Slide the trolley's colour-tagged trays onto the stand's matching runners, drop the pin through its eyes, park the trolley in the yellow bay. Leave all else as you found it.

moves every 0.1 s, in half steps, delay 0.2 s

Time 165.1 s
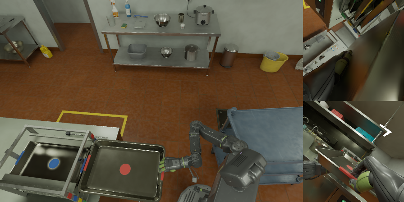C551 R498771333435575494425434493000t516538622i521551624m505548623r488547621l472549609e564777409 L451768331477411538547455424027t549394574i527357597m505347602r482355597l460376584e531822247

R494496501 L494488503i500504505
R494496501 L494490503t500500501
R494498501 L494490501m500504504
R494498501 L494490501t502501500m500505504
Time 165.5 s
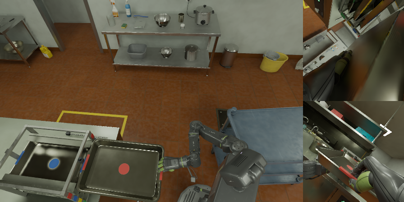C551 R495771334435575494425434493000t516538622i521551624m505548623r488546621l472549609e564776409 L449767331477411538547455424028t549394574i527356597m504346602r482355597l460376584e529821248

R494498501 L494490503t503502500m500504504
R494498501 L494490503t503502500i500504504m500502502
R494498501 L494490503m500502502
R494498501 L494490501t501500501
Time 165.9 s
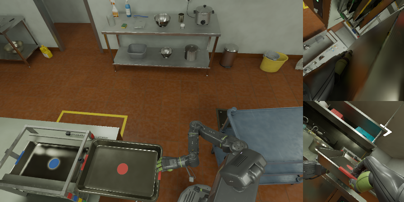C551 R493771334435575494425434493000t516538622i521551624m505548623r488546621l472549609e564776409 L447767332477411538548455424028t551395574i527357597m504347602r482355597l460376584e528821249

R494498501 L494492501
R494498501 L494492501t499500500
R494498501 L494490503t501501500
R494498501 L494490503t501501500
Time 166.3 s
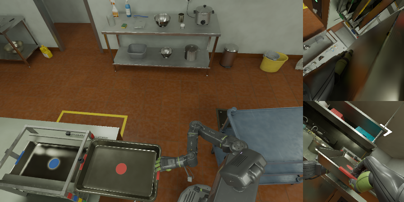C551 R491771334435575494425434493000t516538622i521551624m505548623r488546621l472549609e563776409 L444768332477411538548455424028t553395575i527357597m504347602r482355597l460376584e526820250

R494498503 L494490503t501501500m500503503
R494498503 L494490503t500500501i499503504
R496500501 L494490503t499500501m499503504
R496500501 L496492503m499504504
